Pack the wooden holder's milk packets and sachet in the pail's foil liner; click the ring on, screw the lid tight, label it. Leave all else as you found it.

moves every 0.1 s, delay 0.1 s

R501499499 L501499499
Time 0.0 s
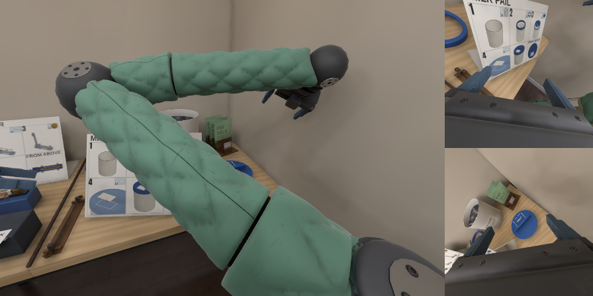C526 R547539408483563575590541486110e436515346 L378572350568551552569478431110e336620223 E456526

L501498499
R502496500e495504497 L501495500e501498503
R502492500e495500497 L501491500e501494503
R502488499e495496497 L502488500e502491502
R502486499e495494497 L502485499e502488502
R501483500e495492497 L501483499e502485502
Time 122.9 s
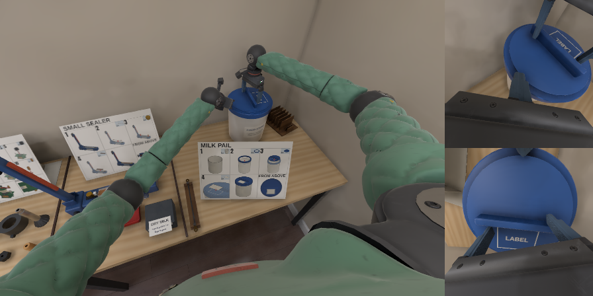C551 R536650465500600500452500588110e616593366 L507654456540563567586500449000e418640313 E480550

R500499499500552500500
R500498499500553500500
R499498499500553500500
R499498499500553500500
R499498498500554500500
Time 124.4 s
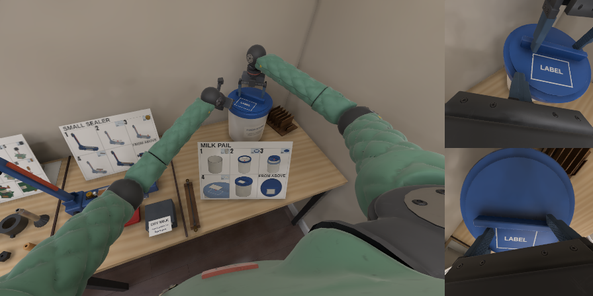C551 R536650464500600500597500476110e611606363 L507654456540563567586500449000e418640313 E480550

R499498499500515500500
R499498500500515500500
R500498500500515500500
R500498500500514500500
R500498500501509500500
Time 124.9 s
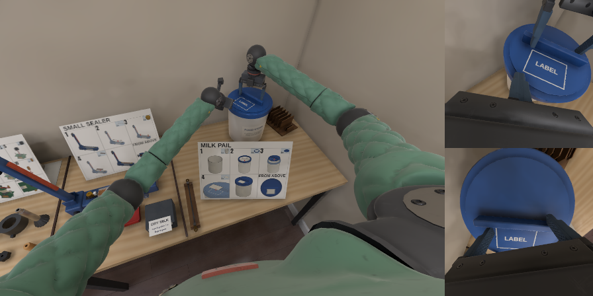C551 R536650464500600500588500453110e610608363 L507654456540563567586500449000e418640313 E480550

hold
hold
hold
hold
hold
hold
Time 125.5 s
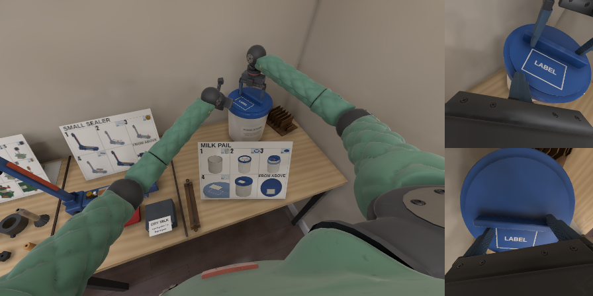C551 R536651464500600500586500450110e610608362 L507654456540563567586500449000e418640313 E480550

hold
R500501501
R499504502
R499507502
R499509503e487507503
R499509502
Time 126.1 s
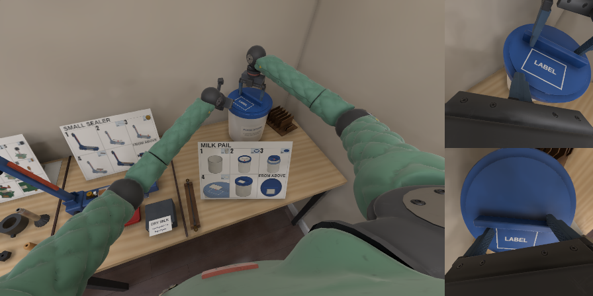C550 R535651465500600500586501450110e610609363 L507654456540563567586500449000e418640314 E480550

R500508501
R500508500
hold
R501504499499504499500
R501502499499505499500
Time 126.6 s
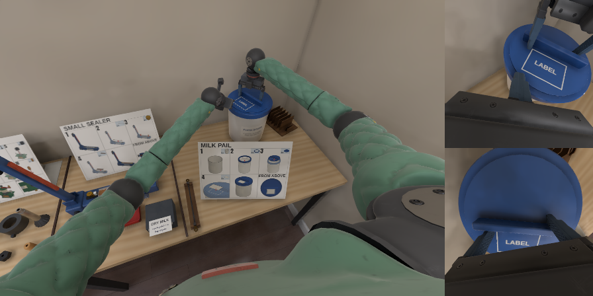C550 R535654466499600501586501450110e609610363 L508654456540563567586500448000e419640314 E480550

R501502499500506499500
R501501499500506500500
R500501499500506500500
hold
R499498499500500500500 L499498498500500500500
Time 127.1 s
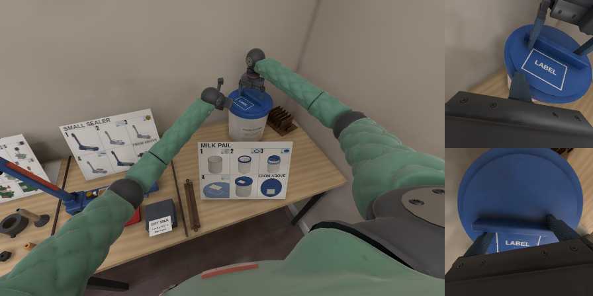C551 R535654465500600500584500446110e609611362 L507654456540563567586500449000e419640314 E480550

hold
R499498498
hold
L500499497
hold
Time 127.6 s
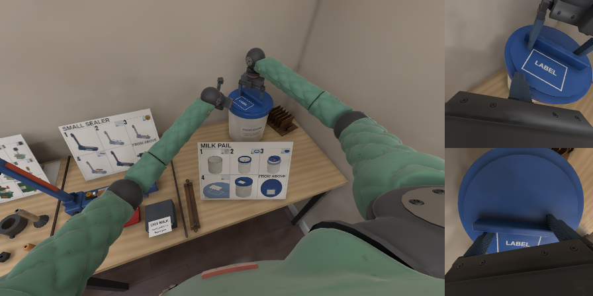C551 R535654464500600500585500447110e609610360 L507654455540562567586500449000e418640312 E480550

hold
hold
R499498499500495500500
R499495499500491500500 L499497499
R500487498500494500500 L499490499
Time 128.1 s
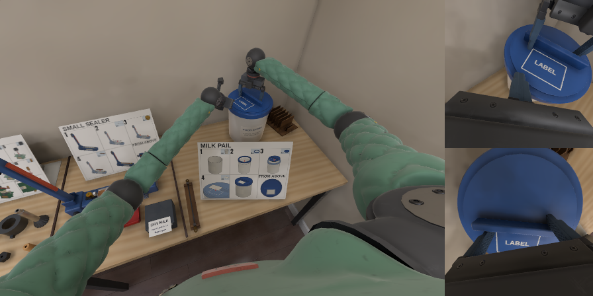C551 R535654464500600500586500449110e609610361 L507654455540563567586500449000e418640312 E480550

R500478498 L498481496
R499465497501499500500 L490477485500498498500
R495457493501498501500 L480480473499497496500
R485468480503492502500 L472487464498496494500
R474485468505486503460 L468493459498495493526
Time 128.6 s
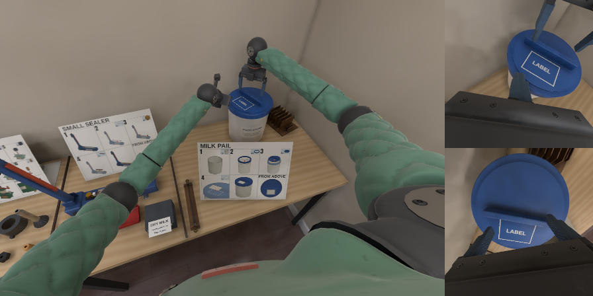C551 R534641463499600501589501455110e611605362 L503646449540562567587498451000e412641308 E480550

R469495462506483505460 L467498456498494493500
R469498461506483505460 L468499457498494493500
R470500461505483505460 L468499458497494493500
R469500460505482505460 L467499457497495493500
R469499461506483505460e501513492 L467498457498495493500
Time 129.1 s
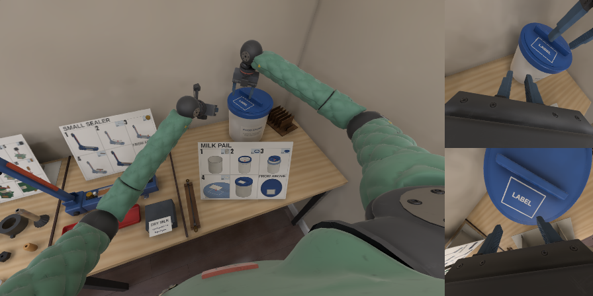C551 R519637444490599510598512484070e619608357 L486644427540560569591484461026e398654290 E480550

R469499461506483505460e500514492 L466498456498494492500
R469499460505483505470 L467499456497494492500
R469498460506482505500 L468501455497494492500
R469499460506483505500 L470503456497493491500
R469499460506483505500 L470505455497492491500
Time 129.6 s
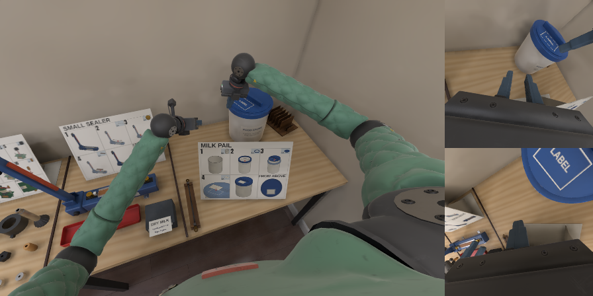C551 R503637424477596516596520518000e622613353 L468644404541557571591470472026e386664266 E480550

R469498460506482505500 L471507454497492490500
R469498460506482505500 L472508454497491489500
R468498459505483505500 L473511453496491489500
R468499459505483505500 L475513453496491488500
R468500459506482505500 L477515453496490487500
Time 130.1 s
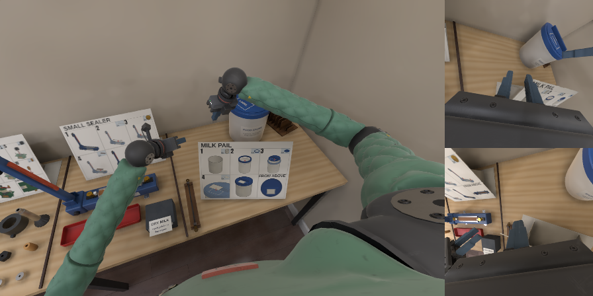C551 R486637403463591516583525550000e621618351 L453648380540554574587451489026e381671236 E480550

R469501459506482505500 L478517453496489487500
R470504460506483505500 L480517455496489487500
R469507459506483506500 L481520456495488486500
R469511458506483505500 L483521457495488486500
R469516458506483505500 L485522457496488486500
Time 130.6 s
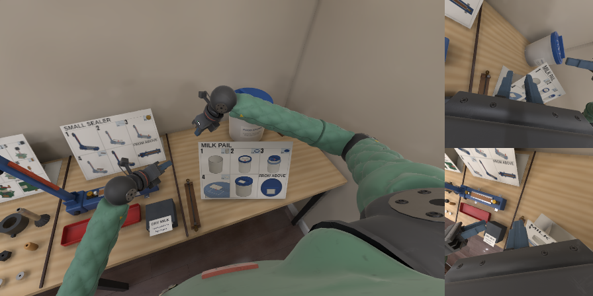C550 R470639382449585512559524577000e616625350 L441658356538550578572431510026e386675201 E480550

R469520459506482505500 L487523459496488486500
R470524460506483505500 L488523460496489486500e524494446
R471528460505483505500 L489524461495489486500e524491448
R473531462505484504500 L490524462495488487500e526489452
R473534463505485504500 L490524462495488486500e528488452
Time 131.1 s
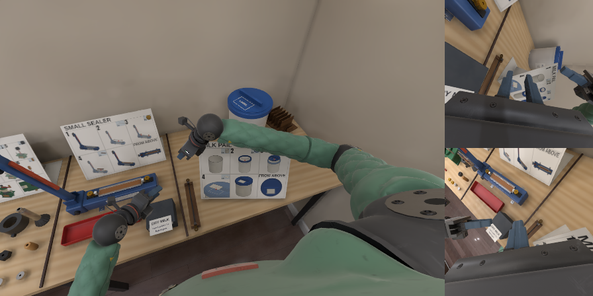C550 R453651361439580503529518594000e608635346 L434670335534548581547417529026e399672168 E480550

R475533465505486505500 L490524462496489486500e527486455
R475534464505485505500 L490525461496488486500e527484456
R476533464505485504500 L491523462496488487500e524482460
R474534463506485504500 L490524462495489486500e524481462
R475534464506485504500 L490524462495489486500e522480466
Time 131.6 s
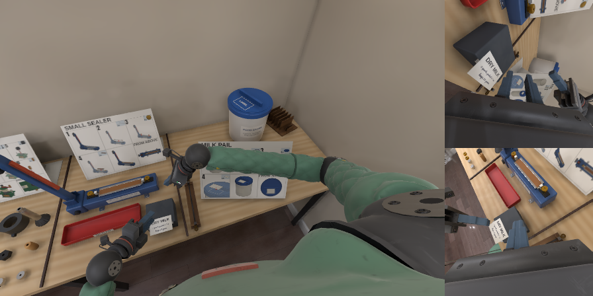C550 R439670342434575493500510599000e600646341 L429684314528547584516412544026e413663142 E480550

R477531467505486504500 L491523465496489487500e518481470
R480527471504488504500 L492519469497491489500e514483475
R486520479503491503500 L495514478497493492500e510488484
R492512486502494502500 L497508486498495496500e506493491
R497505494 L499504493499498498500e503498497
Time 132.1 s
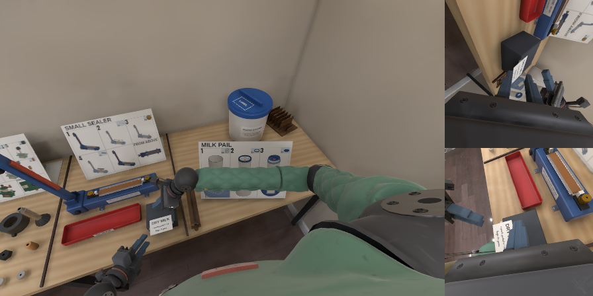C550 R427686326432571483476500597000e591652339 L424695298523547585488415550026e422653127 E480550

hold
hold
hold
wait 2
R501499499 L502499499
R502499500 L503499500
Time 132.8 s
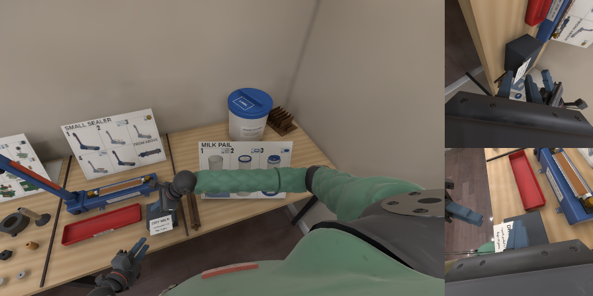C550 R426688325432571482474500597000e590653339 L424697296523547585485415551026e423652125 E480550

hold
hold
R501499499 L501499500
hold
R501502498
R502508498
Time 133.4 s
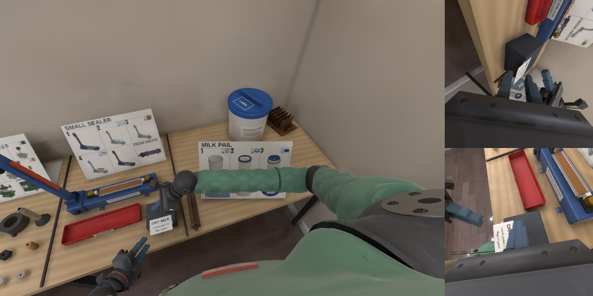C550 R427688325432571482474500597000e590653338 L424697296523547585485415551026e423652126 E480550

R503514497
R504518496
R504518496500499500500 L502500501
R503512498 L504503507
R502508499 L506505511
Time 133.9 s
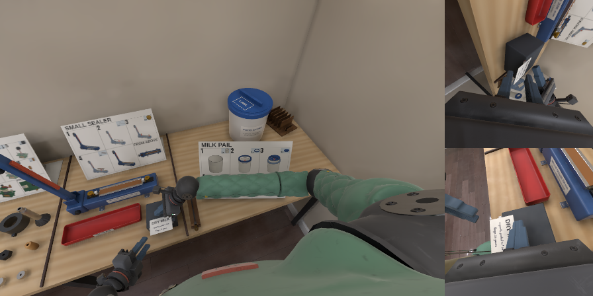C550 R428696323432571481473500596000e591654336 L425697297523547585485415551026e424653126 E480550

R501507499 L506505513
R501505499 L505503512
R501505499 L504500511
R501505499 L504498508
R501507499 L503498506
